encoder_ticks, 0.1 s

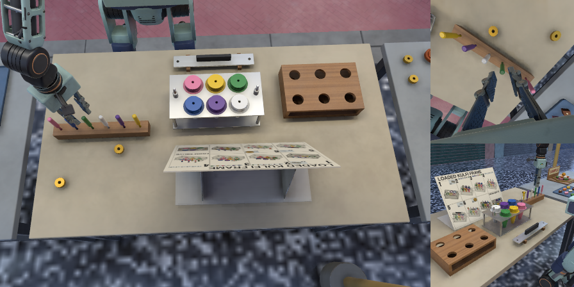R joints 15 30 -7 109 5 41 -73, 466 -159 152, 0 0 -100, 75 -66 0, 31. Torso joints 405. Base. Camera 866 207 1022, -32 2 -95, 5 100 1
2218,2391,1974,3290,2109,2514,1213,31,405,0,0,2048

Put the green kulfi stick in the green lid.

2221,2410,1977,3294,2112,2492,1210,31,405,0,0,2048
